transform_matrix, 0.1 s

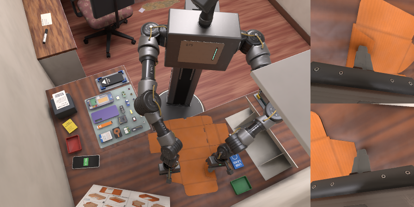R 693 -110 20, 24 6 -97, 23 -97 0, 0. L 643 125 18, 29 -19 -94, 22 -94 26, 0. Base. Camera 936 -208 1352, -46 0 -89, -7 100 3
right matrix: 0.944 0.225 0.239 0.693 0.218 -0.974 0.059 -0.110 0.247 -0.003 -0.969 0.020; gripper: 0.000
left matrix: 0.929 0.224 0.293 0.643 0.286 -0.940 -0.187 0.125 0.234 0.257 -0.938 0.018; gripper: 0.000
base: 0.000 0.000 0.000

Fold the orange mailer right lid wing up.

right matrix: 0.945 0.225 0.239 0.694 0.218 -0.974 0.056 -0.109 0.245 -0.001 -0.969 0.010; gripper: 0.001
left matrix: 0.931 0.225 0.289 0.642 0.285 -0.940 -0.186 0.125 0.230 0.255 -0.939 0.012
base: 0.000 0.000 -0.001
